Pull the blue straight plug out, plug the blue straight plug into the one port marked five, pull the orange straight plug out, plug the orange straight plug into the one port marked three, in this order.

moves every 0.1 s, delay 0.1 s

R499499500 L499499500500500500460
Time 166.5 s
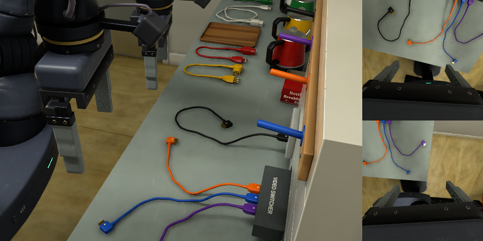C538 R472580343500600500487500401110e395525325 L489601420500600500487500401110e426525465

L504504494500501498460
L512513485499502494460
L521521476498503491460
L527526470497504488460
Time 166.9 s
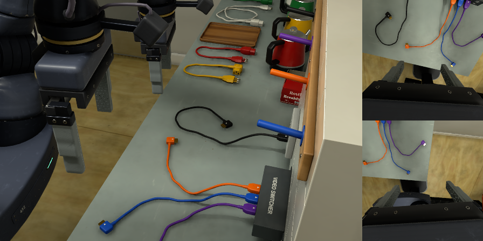C538 R472580343500600500487500401110e396525325 L494606415507600499484500401073e430526461

L529528467497504487460
L529529467497504487460
L530530467497504486472
L530530469497504486500
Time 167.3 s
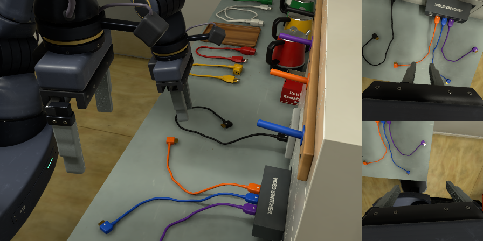C538 R472580343500600500487500401110e396525325 L504616402522597494479499402023e436528454

L530532469497505486500
L530531470497505486500
L530533472497504487500
L529535474497504488500
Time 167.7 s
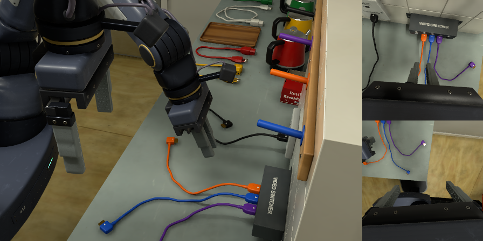C538 R472580343500600500487500401110e396525325 L517630389539591488473499404017e444533443

L525534479498503491500
L521531486
L516526492
L511521496
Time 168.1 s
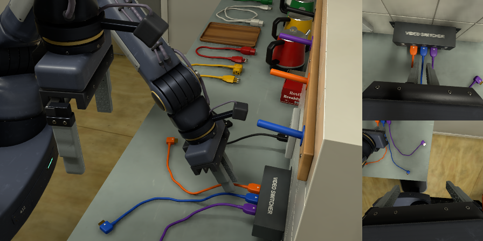C538 R472580343500600500487500401110e395525325 L527644381547587485470500405017e452542430

L507515498
L504510500
L502505501
hold
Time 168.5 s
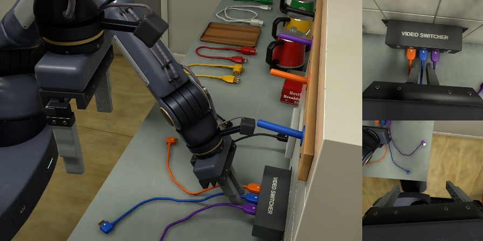C538 R472580343500600500487500401110e395525325 L530650380547587485470500405017e456547426

L500499500
hold
hold
hold
L500499501500500499483
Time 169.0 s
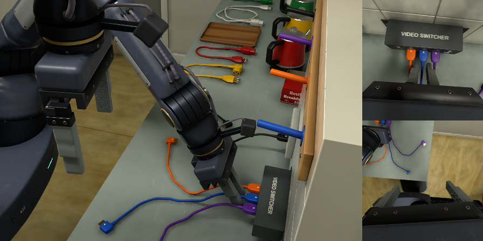C538 R472580343500600500487500401110e395525325 L530650380547587485470500405017e456547426

L501498501
L500499500
hold
hold
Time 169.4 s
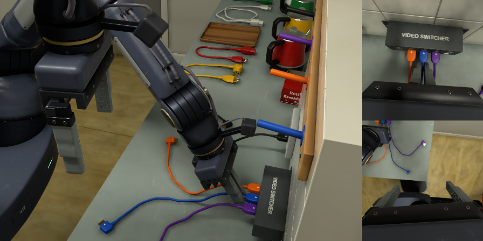C538 R472580343500600500487500401110e395525325 L530650380548586485470500405006e456547425

L497499501
L493499502
L490499503
L487500504
L487499504
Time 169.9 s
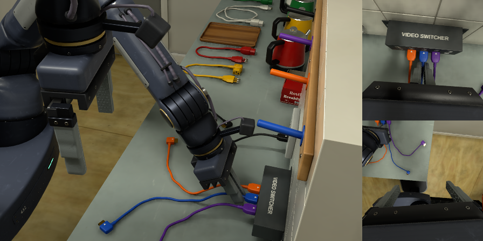C538 R472580343500600500487500401110e395525325 L530650380549586484470500405006e455547425

hold
R500500501
hold
hold
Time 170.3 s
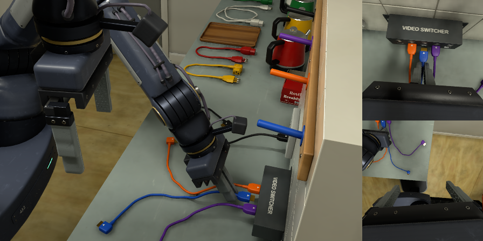C538 R472580343500600500487500401110e395525325 L527650381548587485470500405006e454545425

hold
hold
L499499501
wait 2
L498492500
L498485498
L496484491
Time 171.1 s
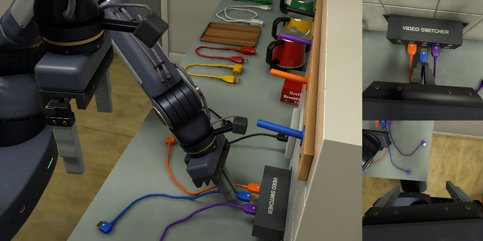C538 R472580343500600500487500401110e395525325 L526648381548586485470500405006e453544426

L494488484
L492493477
L492498475
L493507479
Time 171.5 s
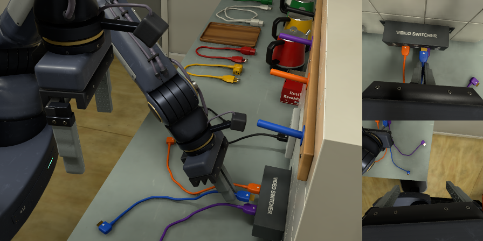C538 R472580343500600500487500401110e395525325 L525644375548586485470500405006e451544424

L496513486499501499500
L497513492
L499509497
hold
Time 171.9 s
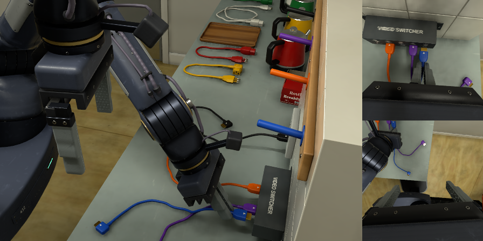C538 R472580343500600500487500401110e395525325 L523649368548586484469500405006e450547417

L501501501
hold
hold
hold
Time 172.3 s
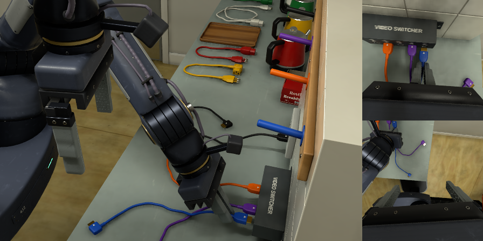C538 R472580343500600500487500401110e395525325 L523650367548586484469500405006e451547417

L500499500
L502500499500499500500
L504500499
L505500499
L503499500
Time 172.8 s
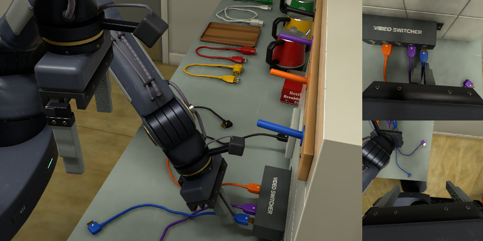C538 R472580343500600500487500401110e395525325 L524650367548586485470500405006e452549416

hold
hold
L504498499
L508498498
